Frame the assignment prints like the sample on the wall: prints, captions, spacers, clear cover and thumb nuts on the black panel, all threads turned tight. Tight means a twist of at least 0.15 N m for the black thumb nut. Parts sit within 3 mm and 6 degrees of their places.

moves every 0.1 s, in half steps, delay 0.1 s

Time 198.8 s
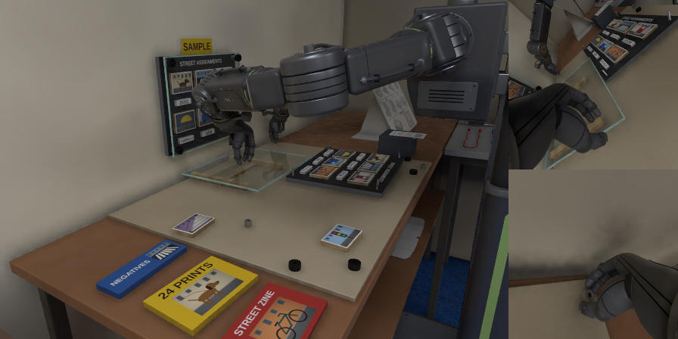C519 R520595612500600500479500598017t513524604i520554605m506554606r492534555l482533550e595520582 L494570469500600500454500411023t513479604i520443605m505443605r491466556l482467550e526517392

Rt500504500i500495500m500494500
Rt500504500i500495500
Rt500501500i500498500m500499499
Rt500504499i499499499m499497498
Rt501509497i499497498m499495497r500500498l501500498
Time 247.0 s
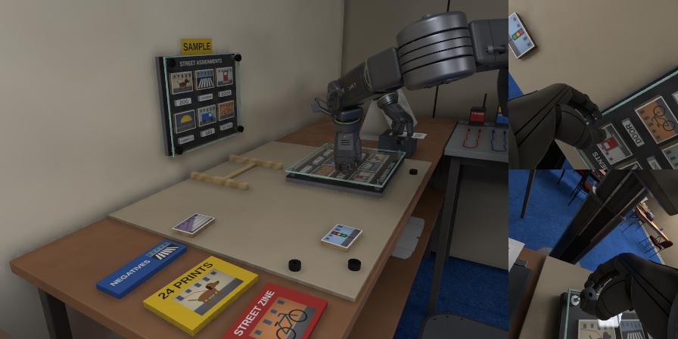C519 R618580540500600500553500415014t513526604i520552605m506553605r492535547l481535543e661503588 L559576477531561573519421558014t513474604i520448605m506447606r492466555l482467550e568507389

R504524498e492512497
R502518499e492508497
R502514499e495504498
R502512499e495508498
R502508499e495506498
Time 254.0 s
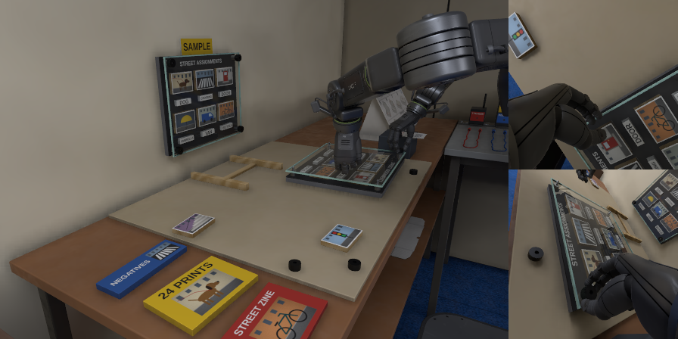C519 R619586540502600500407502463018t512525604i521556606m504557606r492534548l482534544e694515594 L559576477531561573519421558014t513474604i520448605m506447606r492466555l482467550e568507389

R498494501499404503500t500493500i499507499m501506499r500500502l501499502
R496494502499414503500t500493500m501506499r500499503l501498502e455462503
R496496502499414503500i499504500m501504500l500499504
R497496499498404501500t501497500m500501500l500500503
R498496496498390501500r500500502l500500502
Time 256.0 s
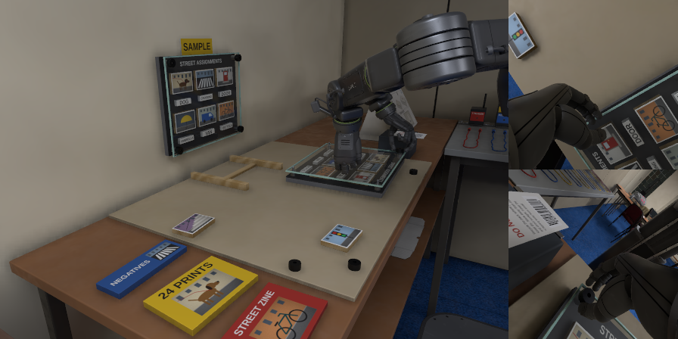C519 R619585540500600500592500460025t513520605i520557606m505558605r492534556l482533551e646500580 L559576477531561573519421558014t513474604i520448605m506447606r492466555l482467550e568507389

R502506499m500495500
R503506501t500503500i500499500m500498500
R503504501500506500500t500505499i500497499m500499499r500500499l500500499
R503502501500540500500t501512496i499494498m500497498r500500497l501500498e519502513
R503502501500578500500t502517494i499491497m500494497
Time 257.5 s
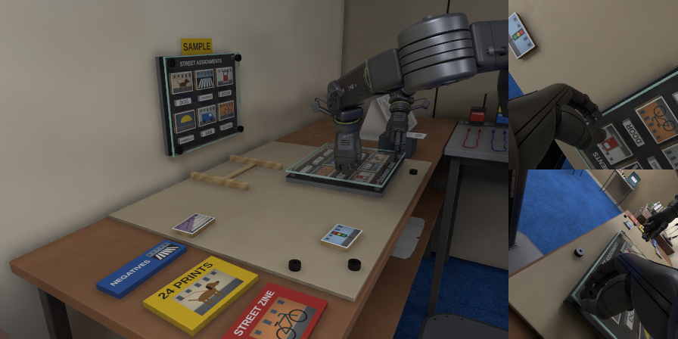C519 R619586540501600501447502415014t512527604i520553606m505553605r492534549l482533544e684507594 L559576477531560573519420558014t513474604i520448605m506447606r492466555l482467550e568507389

R504500498499588503500
R505500498498590501500
R505500498499604503500r500501499l500501499
R504498500499610503500t503511497i499492497m500495498
R503496501500586504500t501503499i500497499m500498499
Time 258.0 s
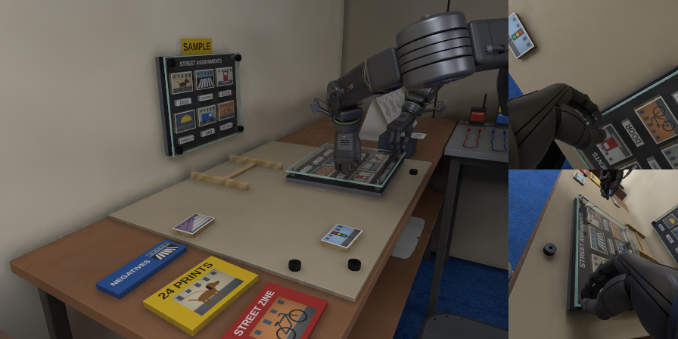C519 R619586540502600500406502465014t512527604i520554606m505553605r491535548l482534543e694515594 L559576477531561573519421558014t513474604i520448605m506447606r492466555l482467550e568507389

R501494502500544504500t501499500i500501500m500499500r500499501l500499501
R502494499501482502500t501498500m500501500
R502494499500430500500t501498500i499501500m500501500
R502496499500404500500t500498500i500502500m500502500e474436510
R501494502499400503500t500494500i500506499m500505499r500500501l501500501e461438506
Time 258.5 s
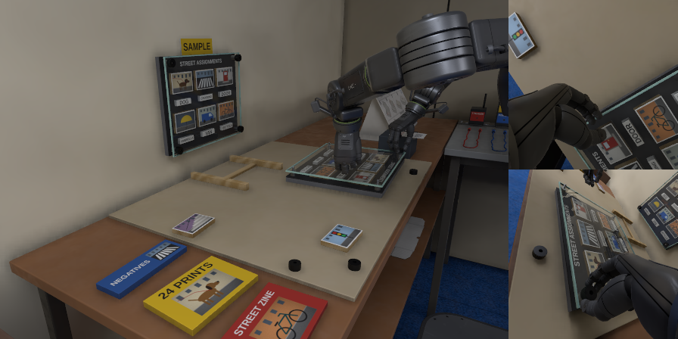C519 R619586540502600500411502455020t512524604i520557606m504556605r492534549l482533544e693514594 L559576477531561573519421558014t513474604i520448605m506447606r492466555l482467550e568507389

R499494503500410504500t500493500i500506499m501507499r500499502l501499502e460458503
R496494502499418503500i500504500m501506500r500500505l501499504
R498496501501410502500m501502500r500500504
R499498498498398501500r500500503l500500502
R500498496498384501500t500499501r500500502l500500501
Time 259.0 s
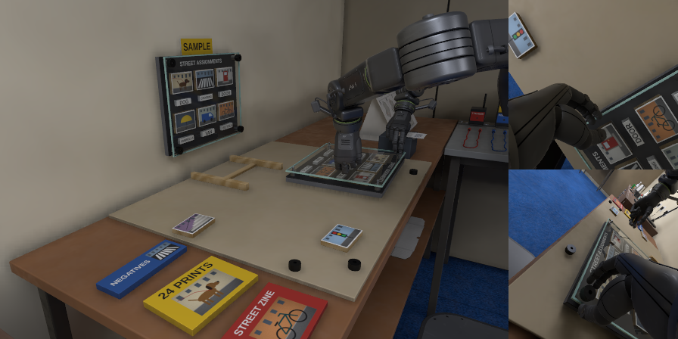C519 R619586541501600502455502411032t512518604i520562606m505562605r492534553l482532548e685509594 L559576477531561573519421558014t513474604i520448605m506447606r492466555l482467550e568507389

R499496494496376500500m500499501r500500502l500500501
R499496494496372500500l500500501e403518480
R500496496497372499500t500503500i500496500m500498501l500500502e394504473
R501498497498372501500t501504499i500497499m500499499e391490468
R501498497500372500500t501510498i499495499m500496498r500500499l500501500e377462455
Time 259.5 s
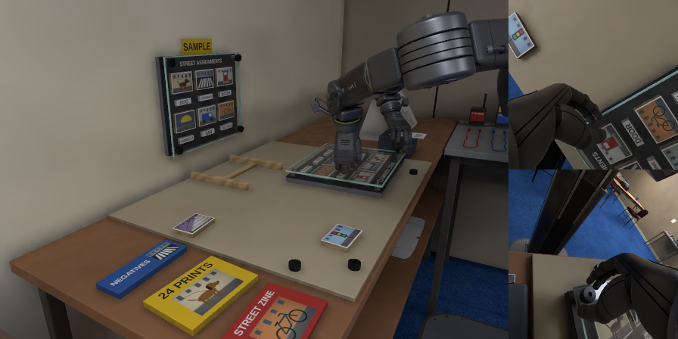C519 R619585540500600500540500408029t512519604i520559605m506561605r492534555l482532550e667511590 L559576477531561573519421558014t513474604i520448605m506447606r492466555l482467550e568507389

R501498497500372500500t500502500i500498500m500498500r500500501e374438443 Le498498501
R502498499502378499500t500506499i500496500m500496500r500500499e378424434
R503498501502412499500t501511497i500494499m500494499r500500497l501500498
R503498503502450499500t500497500i500502500m500501500r500500501l501500501
Rt499494501r500500501
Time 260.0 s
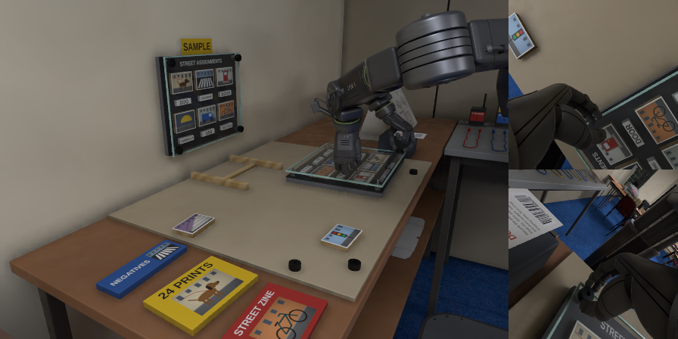C519 R618585539500600500590500457018t513525603i520555605m506555604r492534554l482533549e647501581 L559576477531561573519420558014t513474604i520448605m506447606r492466555l482467550e568507389

hold
Rt500497501
Rt500500501
Rt500506500i500496500m500496500
R502504499e493496494
R503506501t500507499i500495500m500496500e493496494
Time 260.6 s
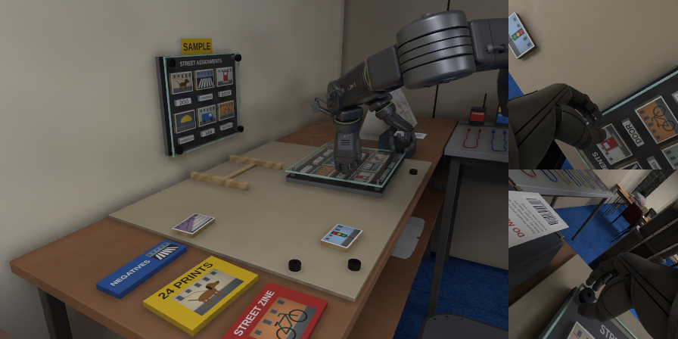C519 R618585540500600500592500460023t513522605i520557605m506557605r492534555l482533550e646500580 L559576477531561573519421558014t513474604i520448605m506447606r492466555l482467550e568507389

Rt500502499i500498500e497500497
R503502501500520500500t501505499l500500499
R504502500500558500500t501511497i499497499m500497499r500500498l500500498
R504500500500594500500t501510498e562510540
R504500500500616500500t502511497i499496499r500500497l500500498e589520552
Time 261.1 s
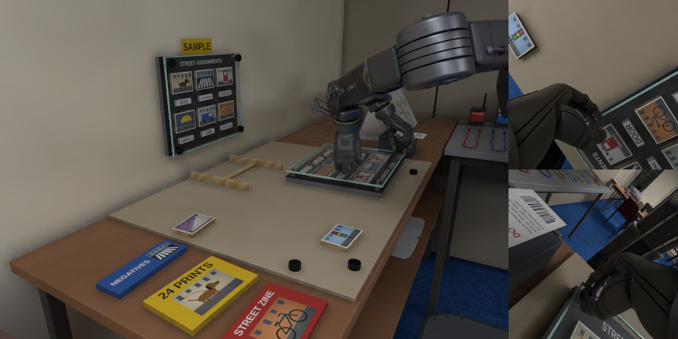C519 R618586540500600500584500445016t512525604i520554605m506554605r492534554l482533549e650501583 L559576477531560573519420558014t513474604i520448605m506447606r492466555l482467550e568507389

R504500500500626500500t503512496m499497498l501500498e605532554
R504500500500628500500t503514496i500495498m499496498r500500498
R504500500498630501500t503515495i500494498m500495498r500500498l500500498
R504498500498630501500t503516495r500500498l500500498e609508532
R504498500498628501500t504516495i499492498m500494498r500500498e605510525
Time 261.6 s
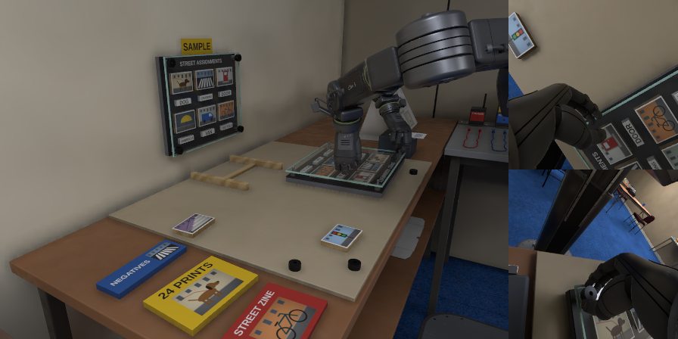C519 R618586540500600501512501401014t511527604i520553605m505553604r492534551l482533546e671505592 L559576477531561573519421558014t513474604i520448605m506447606r492466555l482467550e568507389

R504500500498624501500r500500498l500500498e600518519 Le501504502
R504498500498614501500m499493498r500501498e588524511 Le501504502
R504498498497600503500
R504498498497590503500
R503500497499588503500
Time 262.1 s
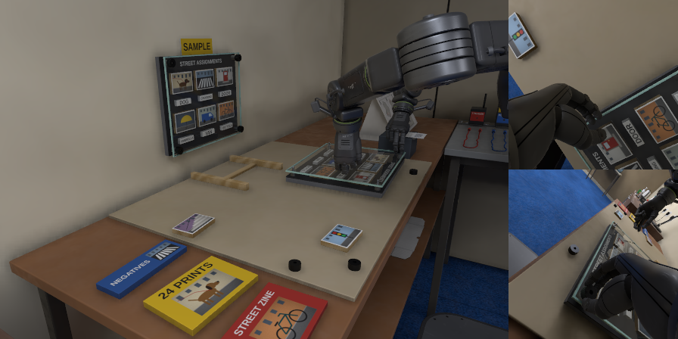C519 R619586540501600501437502422014t512528604i520554605m505554605r492534548l482533544e687508594 L559576477531560573519420558014t513474604i520448605m506447606r492466555l482467550e568507389

R503500497498596501500t504514495i498490497m500492497r499501499l500501499
R503500497499610503500
R502496499500600504500t502507498i499495499m500496499
R500494500500570504500t501500500i501500500m500500501r501499501l500499501
R500494500500514504500t500499500i500501500m500501500
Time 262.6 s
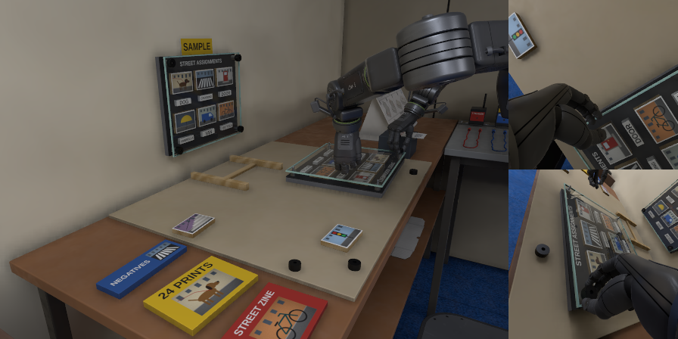C519 R619586540502600500403502477014t511527604i520555605m505554605r491535547l482534543e694518593 L559576477531561573519421558014t513474604i520448605m506447606r492466555l482467550e568507389

R502494499501454502500t500499500i500502500m500502500
R502494499500414500500t500499500i500502500m500502499
R500494500498400501500t500498500i500503500m500503500
R498494501499404503500t501493500i500506499m500506499r500500502l501500501
R496494502499414503500t501492501i500504500m501506500l501500503e459468501
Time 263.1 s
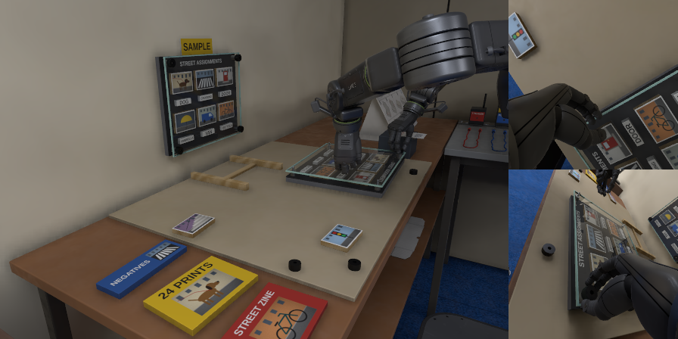C519 R619586540502600500418502443021t511525604i520558605m505559605r492534549l482533544e691510594 L559576477531561573519421558014t513474604i520448605m506447606r492466555l482467550e568507389

R496496502499414503500t501494500m501503500r499500504l501499503
R498498501498404501500
R501498497498390501500m500499500l500500503
R500496496496380502500r500500502e423518489
R502496495496374500500i499500500
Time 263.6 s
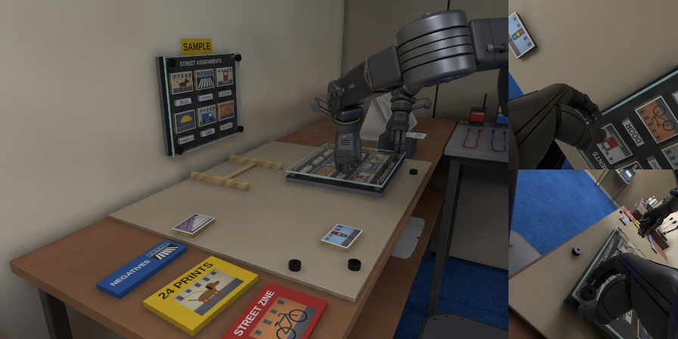C519 R619586541501600502471502404032t512518604i520562606m505562605r492534553l482532548e681511593 L559576477531561573519421558014t513474604i520448605m506447606r492466555l482467550e568507389

R500496496496372500500r500500502l500500501e398502478
R502498495497372499500i500499500
R500496496500372500500t501505500i500496500m500498500e387478463
R501498497500372500500t500501500i500497500e375450451
R502498499500372500500t501503500e373426436
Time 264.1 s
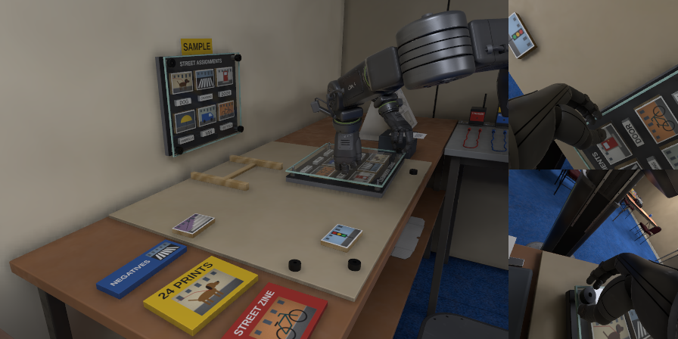C519 R619585540500600500556500417028t512520604i520560606m505561605r492534555l482533550e659509588 L559576477531561573519421558014t513474604i520448605m506447606r492466555l482467550e568507389

R503498501502392499500t501509498i499495499m500495499r500500499l500501499e393432438
R503498501502430499500t500500501i500499500m500499500r500500501l500500501
Rt500498501i500501500l500500501
R503500503t499496501m500501501r500500501
Rt500498500
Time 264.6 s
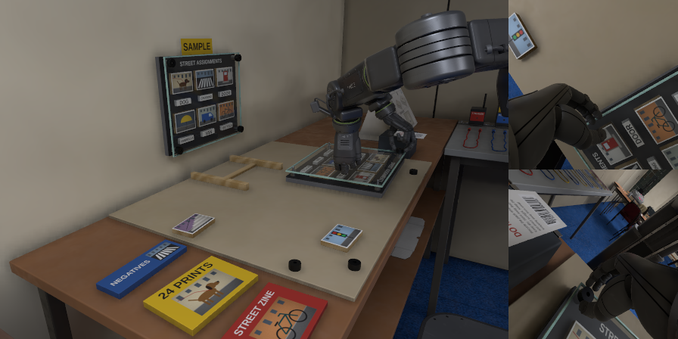C519 R618585539500600500592500460025t513521605i520558605m505559605r492534556l482533550e646500580 L559576477531560573519420558014t513474604i520448605m506447606r492466555l482467550e568507389

hold
Rt500504500i500497500m500497500
R502502499t500506500i500495500m500495500
R503506501i500495500m500495500
Rt500501500i500499500m500499500
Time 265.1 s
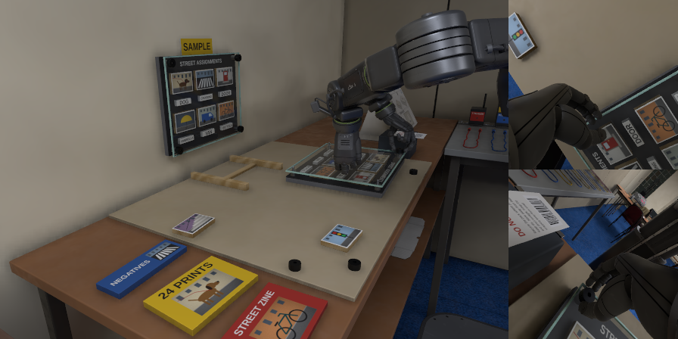C519 R618586540500600500592500460019t513523605i520555605m505556606r492534556l482533550e646500580 L559576477531561573519421558014t513474604i520448605m506447606r492466555l482467550e568507389

R503504501501508502500t500505498i500498499m500498499r500500499l501500499
R503502501501540502500t501512496i499496498m500496497r500500497l501500498e519500513
R503500501501578502500t501509497m500496498
R504498500500608500500t502509498l501500498
R504498500500622500500t502510497i500496499m500496499r500500498l501500498e599530554
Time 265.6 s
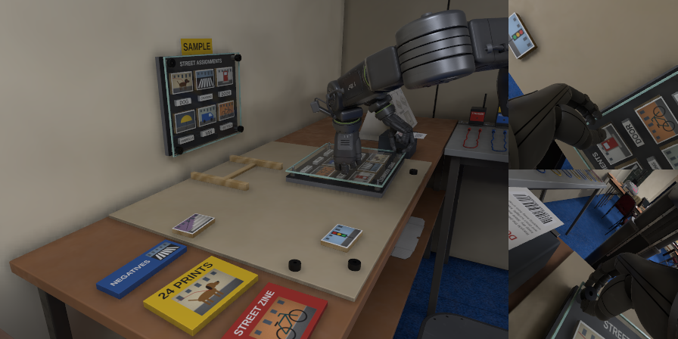C519 R618586540500600501579501439015t512526604i519554604m505554604r492534553l482533549e652501584 L559576477531560573519420558014t513474604i520448605m506447606r492466555l482467550e568506389

R504498500498626501500t502512497i500495499r500500498
R503498501498628501500t503514496i500494499m499495498r500500498l500500498
R503498501498628501500t503516495i499494498m499494498r500500498l500500498
R503498501498628501500t503515495i499493498r500500498l500500498e608514531
R503498501498626501500t503516495i498491498m500492498r500500498l500500498e604518521 Le502508499
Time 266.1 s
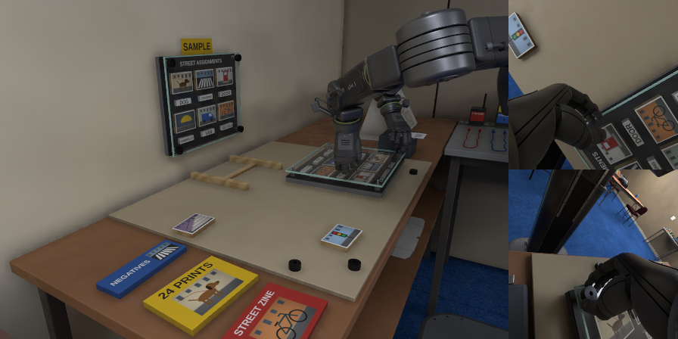C519 R619586540500600501503501400014t512527604i520554605m505553604r492534551l483533546e673504592 L559576477531561573519421558014t513474604i520448605m506447606r492466555l482467550e568506389

R503498501498620501500m500492497r500501498e598524513
R503498501498606501500t504514495l500501499e580524508
R504498498499592503500
R504500498499588503500
R504500498499592503500t502514495i499489496r499501499l500501499
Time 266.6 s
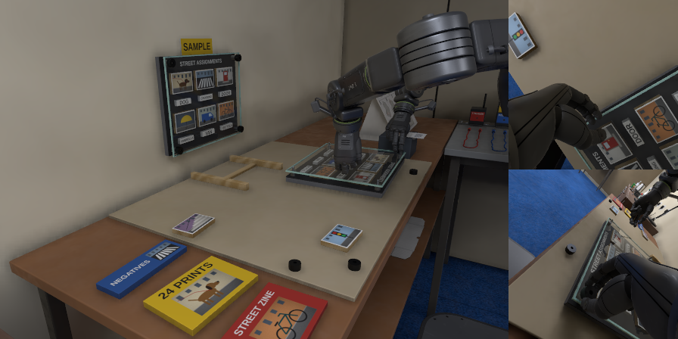C519 R619586540502600501433502426014t513528604i520555606m505554605r492534548l482534544e689509594 L559576477531560573519420558014t513474604i520448605m506447606r492466555l482467550e568507389

R504500498499604503500
R502498499499608503500t502511497i499492498m500494498r500501499
R501496502500584504500t502504499i499498500m500498499r501500500
R501494502500544504500t502499500i499501500m500499500l500499501
R501494502502482504500t501499500i499502500m500501500r500499501
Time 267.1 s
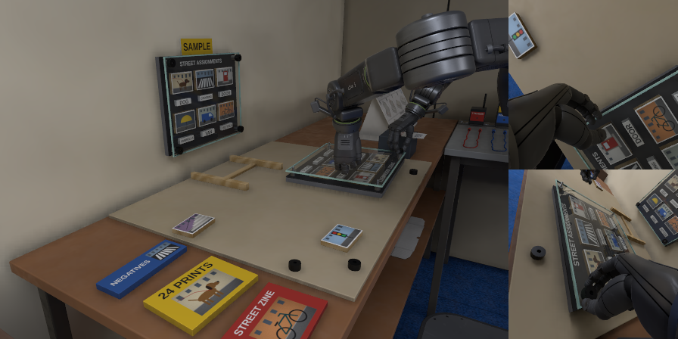C519 R619586540501600499402501481015t512527604i520555606m505554605r492535548l482535543e695519593 L559576477531561573519421558014t513474604i520448605m506447606r492466555l482467550e568507389

R502494499503432501500t501498500i500502500m500502500e488456508
R500494500500404500500t500498500i500502500m500502500
R498494501500400500500t500494500i500505500m500505500r500500501l501500501
R497494503499410503500t500493500m500506499r500500503e458454504
R497494503499416503500r500499503l500499504
